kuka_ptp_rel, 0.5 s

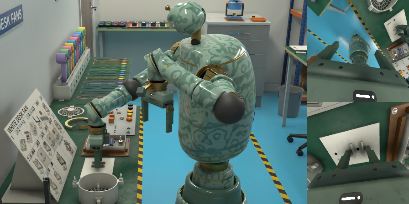R joints 75 -20 -66 48 89 -117 -70, 508 135 19, -1 0 -100, -16 -99 0, 49. L joints 128 83 -90 139 160 -131 136, 319 324 242, 0 -1 -100, 50 -87 1, 110. Torso joints 246. Base. Camera 577 1683 807, -17 -93 -33, -98 17 1

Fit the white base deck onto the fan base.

R: PTP_REL {A1 -0.37, A2 0.06, A3 -0.40, A4 0.07, A5 -0.86, A6 0.73, A7 -0.28}
R: GRIP(8.7)
